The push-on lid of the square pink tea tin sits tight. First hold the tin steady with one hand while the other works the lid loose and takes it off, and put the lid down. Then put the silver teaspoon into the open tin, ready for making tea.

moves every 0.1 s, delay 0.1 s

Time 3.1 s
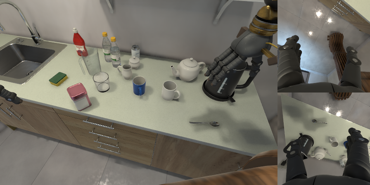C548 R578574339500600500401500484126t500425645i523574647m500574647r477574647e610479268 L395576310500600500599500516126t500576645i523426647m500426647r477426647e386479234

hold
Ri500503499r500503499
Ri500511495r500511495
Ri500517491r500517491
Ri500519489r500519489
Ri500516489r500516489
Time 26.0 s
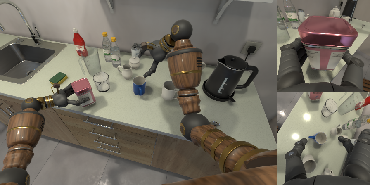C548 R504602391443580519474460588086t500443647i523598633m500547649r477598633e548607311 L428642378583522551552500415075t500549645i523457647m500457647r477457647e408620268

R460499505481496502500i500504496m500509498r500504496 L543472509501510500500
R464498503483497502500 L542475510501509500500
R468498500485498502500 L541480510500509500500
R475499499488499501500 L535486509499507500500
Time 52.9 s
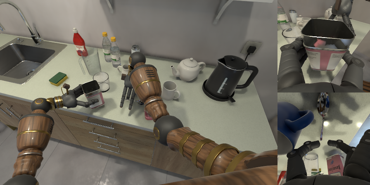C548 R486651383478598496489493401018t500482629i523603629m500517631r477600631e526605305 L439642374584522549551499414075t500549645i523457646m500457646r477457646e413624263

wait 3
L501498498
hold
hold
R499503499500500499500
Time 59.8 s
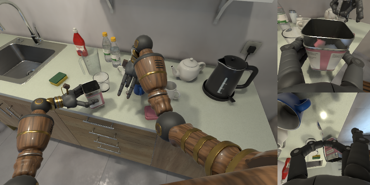C548 R486627382465594494488489401000t500490629i523580645m500505631r477587641e527602308 L439642374584522549551499414075t500549645i523457646m500457646r477457646e413625263

R494456511502500501500 L507494502
R492456513503500501500 L514490505
R492456514503499501500 L522485508500499500500
R492455513503499501500 L528480510500498500500
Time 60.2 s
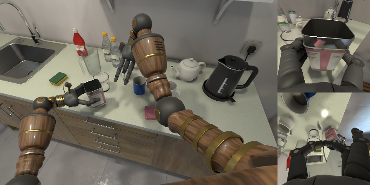C548 R483608388465594497488492401000t500490629i523580645m500505631r477587641e526591315 L442640376584522549551499414075t500549645i523457646m500457646r477457646e415625264

R490458511503500501500 L531478513500497499500
R486461511503500501500 L531478517501496499500
R483468512503499501500 L529479521501495500500
R481474511503499501500 L527481525500494500500
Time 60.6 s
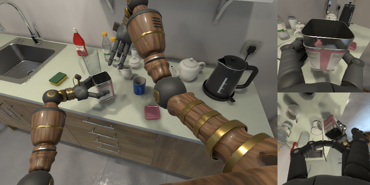C548 R478589393464593501488496401000t500490629i523580645m500505631r477587641e524575322 L455632382582522553554499416075t500549645i523457646m500457646r477457646e424626267

R484481509503500501500 L525486527500494500500
R489487506 L522489527500494500500
R494493503 L517492521500495500500
R498496500 L512494515500496500500
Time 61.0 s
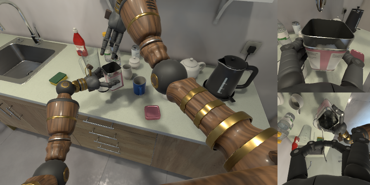C548 R471581398463593504489500401000t500490629i523580645m500505631r477587641e522563324 L466626394577522560562499421075t500549645i523457646m500457646r477457646e435623275

R499498499 L505496508
L501497502
L500499500
hold
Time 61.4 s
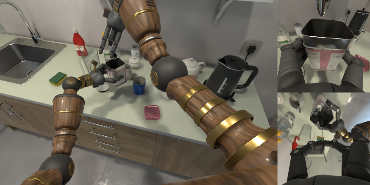C548 R470580398463593504489500401000t500490629i523580645m500505631r477587641e522562324 L469624399575522563564499424075t500549645i523457646m500457646r477457646e437621278

hold
hold
hold
hold
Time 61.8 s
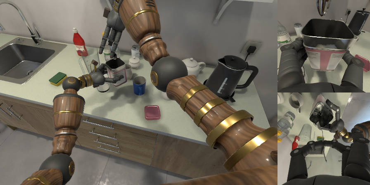C548 R470580398463593504489500401000t500490629i523580645m500505631r477587641e522562324 L469624399575522563564499424075t500549645i523457646m500457646r477457646e438621278

R500499498
hold
hold
hold
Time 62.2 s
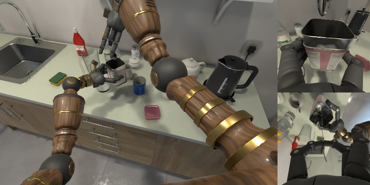C548 R470580398463593504489500401000t500490629i523580645m500505631r477587641e522562324 L469624399575522563564499424075t500549645i523457646m500457646r477457646e438621278

R500503499
R500508499500500499500
R500515500500500497500
R499522500501500497500
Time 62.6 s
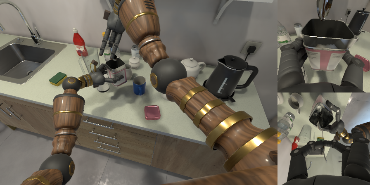C548 R470583398464593504489500401000t500490629i523580645m500505631r477587641e522563324 L469624399575522563564499424075t500549645i523457646m500457646r477457646e438621278

R499527499501500498500
R500530500500500498500
R500532500 L500498499
R501534499
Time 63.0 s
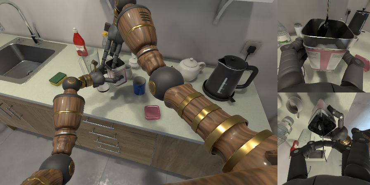C548 R470596398467594504489500401000t500490629i523580645m500505631r477587641e521569322 L469624399575522563564499424075t500549645i523457646m500457646r477457646e438621278

R501531499
R500526499
R500519499
R500514499
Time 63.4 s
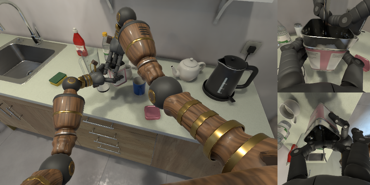C548 R470609398467594504489500401000t500490629i523580645m500505631r477587641e521576320 L469624399575522563564499424075t500549645i523457646m500457646r477457646e437621278

R501509499
R501506499i500499500m500495497
Rt500501499m500498499
Rt500499500i500501500m500501500
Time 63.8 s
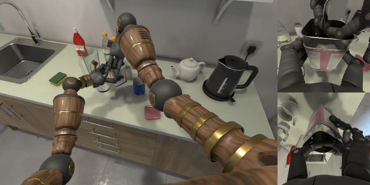C548 R470613398467594504489500401000t500490629i523579645m500505631r477587641e521578319 L469625399575522563564499424075t500550645i523458646m500457646r477457646e438621278

Rt500498500i500501500m500503500
Rt500496500m500504500
Rt500495500m500506500
Rt500490501i500511494m500513501r500508495
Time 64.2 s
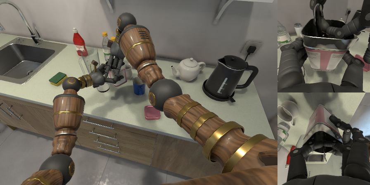C548 R470612398467594504489500401000t500488628i523580645m500505629r477587641e521578319 L469625399575522563564499424075t500550645i523458646m500457646r477457646e438621278

R500501498t500490501i500513492m500514501r500508494
Rt500490502i500512492m500515502r500508494
Rt500492501i500510493m500513502r500509493
Ri500511492m500513503r500508493
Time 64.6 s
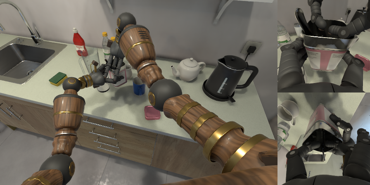C548 R469612398467594504489501401012t500481628i523592637m500511628r477595636e521578319 L469625399575522563564500423075t500550645i523458646m500458646r477458646e438621278

R501501499t500494501m500513504r500506495
R501500499i500504496m500514505
R501497498t500494502m500514506r500504497
R501492498t500488503i500503497m500519505r500502498
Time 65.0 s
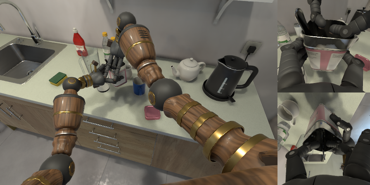C548 R470612399467594504489501401016t500480627i523600632m500514628r477601630e521577319 L469625399575522563564499423075t500550645i523458646m500458646r477458646e438621278

R501486498t500486503i500502498m500519504
R500479499t500492500m500513501
R500474499t500502499m500499499
R500475499t500507499m500491498
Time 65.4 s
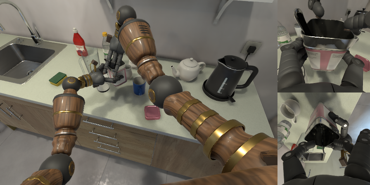C548 R470605398467594504489501401046t500469629i523598633m500533633r477603629e521575320 L469624399575522563564499424075t500550645i523458646m500458646r477458646e438621278

R500481499i500502498m500490498
R500488499m500493499
R500495499
Ri500503498
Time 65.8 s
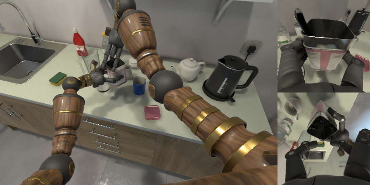C548 R470598398467594504489501401030t500476629i523596635m500523631r477603629e520571321 L469624399575522563564499424075t500550645i523458646m500458646r477458646e438621278

hold
Ri500504497 Lt500464495r500520497
R501498499t500495500i500505496m500505500
R502495499500500501500t500494500m500506500
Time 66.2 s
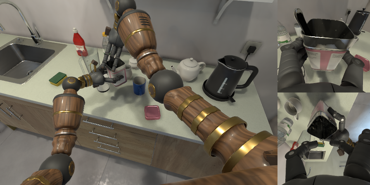C548 R470598398467594504489500401028t500476629i523600632m500522631r477603629e520571321 L469624399575522563564499424075t500550645i523458646m500458646r477458646e438621278

R504492499500500502500m500505500
R510487499499500505500 L499498498
R517483500499500508500 L498499496
R526483500498500511500 L493499490500501500500
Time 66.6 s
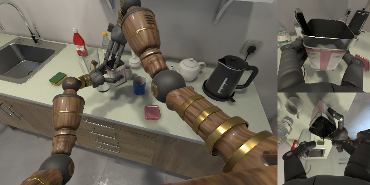C548 R473593398462592503489499401039t500471629i523603629m500528631r477603629e523572322 L469624399575522563564499424075t500550645i523458646m500458646r477458646e438621278

R534485499497500514500 L486499484500502499500
R540487499498500516500 L478499479501503499500
R543489498498500517500 L471500475501504499500
R539491498498499515500 L467503474500504499500
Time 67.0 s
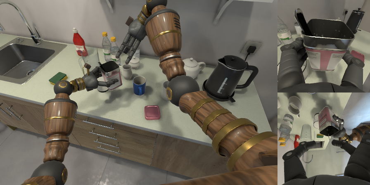C548 R488587399443582501490494401040t500471629i523603629m500528631r477603629e535579324 L461625391577521560562499421075t500550645i523458646m500458646r477458646e432624273

R532493498498499513500 L465506475500504499500
R521495498498500509500 L463510480
R511496498499500505500 L462514485500501500500
R504498499 L461518490
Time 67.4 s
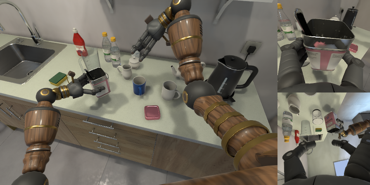C548 R500584398430571498491489401040t500470629i523603629m500528631r477603629e549585325 L445629381580520557558498419075t500550645i523458646m500458646r477458646e419625266

L461520495500500501500
L462521498500499502500
L464520499500498502500
L470520498500498501500
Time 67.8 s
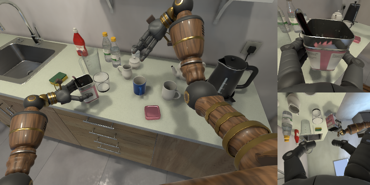C548 R500584398429571498492489401040t500470629i523603629m500528631r477603629e551585325 L428638379579522557559499419075t500550645i523458646m500458646r477458646e410622264

L477519498500498501500
L485517498
L493515498
L498511499
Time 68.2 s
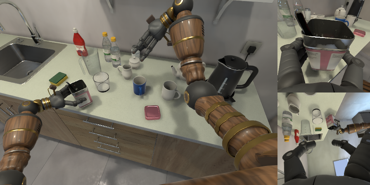C548 R500584398430571498492489401040t500470629i523603629m500528631r477603629e551585325 L419647379578522559560500420075t500550645i523458646m500458646r477458646e405620265

L500507500
L501503500
L500501499
hold
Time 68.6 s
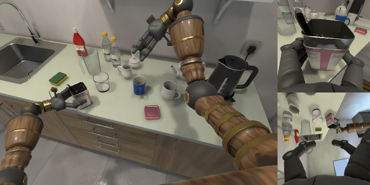C548 R500584398429571498492489401040t500470629i523603629m500528631r477603629e551585325 L419650379578522559561500420075t500550645i523458646m500458646r477458646e406619267

hold
hold
L501499499
hold
L500500500
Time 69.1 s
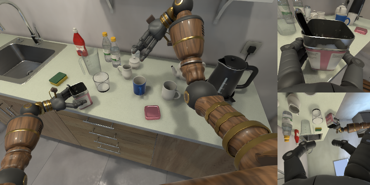C548 R500584398429571498492489401040t500470629i523603629m500528631r477603629e551585325 L419650379578523559561500420075t500550645i523458646m500458646r477458646e406619267

L500500500t500472497i500515498m500515498r500515498
L500500499t500491500i500505500m500505500r500505500
Lt500501500i500499500m500499500r500499500
L500500499t500502500i500498500m500498500r500498500
Lt500503500i500497500m500497500r500497500
Lt500503500i500496500m500496500r500496500
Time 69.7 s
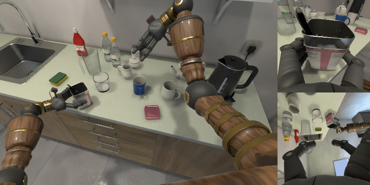C548 R500584398429571498492489401040t500470629i523603629m500528631r477603629e551585325 L419651379578522559561500420079t500553645i523456646m500456646r477456646e406619267

Lt500511500i500487500m500487500r500487500
Li500486500m500486500r500486500
Lt500506500
hold
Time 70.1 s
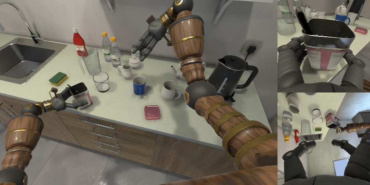C548 R500584398429571498492489401040t500470629i523603629m500528631r477603629e551585325 L419651379578522559561500420101t500561645i523443647m500443647r477443647e406619267

hold
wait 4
L497499497
L493498494
R500499499 L486498490
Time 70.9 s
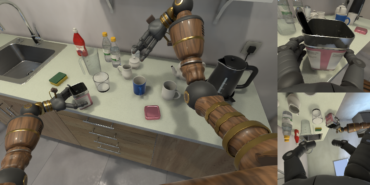C548 R500584398429571498492489401040t500470629i523603629m500528631r477603629e551585325 L418651378578522559561500420103t500562645i523441647m500441647r477441647e405619267

L479497485
L473494481
L471491479
L471488479
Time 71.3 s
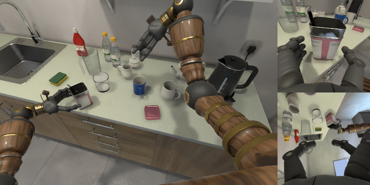C548 R500584398429571498492489401040t500470629i523603629m500528631r477603629e551585325 L410649372577523559561500421104t500562645i523441647m500441647r477441647e400619262

L474489479
L482491486
L490495492
L496497497
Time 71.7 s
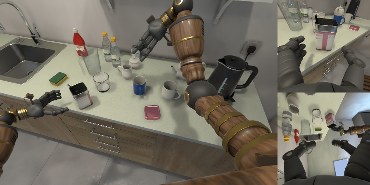C548 R500584398429571498492489401040t500470629i523603629m500528631r477603629e551585325 L399645364577523559561500421104t500562645i523441647m500441647r477441647e392617255

hold
hold
hold
hold
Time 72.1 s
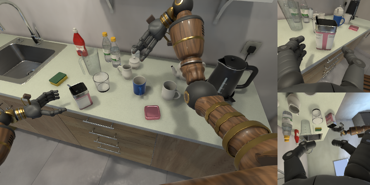C548 R500584398429571498492489401040t500470629i523603629m500528631r477603629e551585325 L398644363578523559561500420104t500562645i523441647m500441647r477440647e391617254

hold
hold
hold
hold
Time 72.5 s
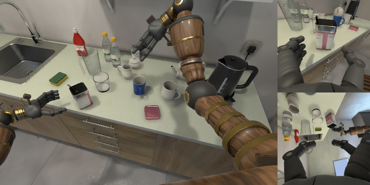C548 R500584398429571498492489401040t500470629i523603629m500528631r477603629e551585325 L398644363578522559561500420104t500562645i523441647m500441647r477440647e391617254

hold
hold
hold
hold
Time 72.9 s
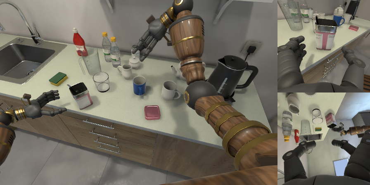C548 R500584398429571498492489401040t500470629i523603629m500528631r477603629e551585325 L398644363578522559561500420104t500562645i523441647m500441647r477440647e391617254

done
